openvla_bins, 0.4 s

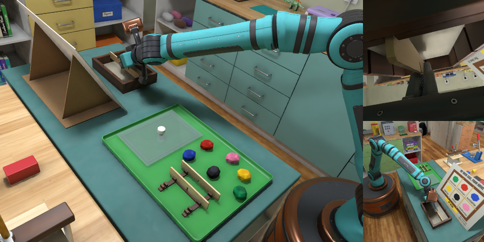R -221 -220 1093, -60 3 80, -74 36 -57, 3. Base. Camera 600, 12 -76 -63

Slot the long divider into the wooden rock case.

127 134 133 128 128 128 1 128 128 128
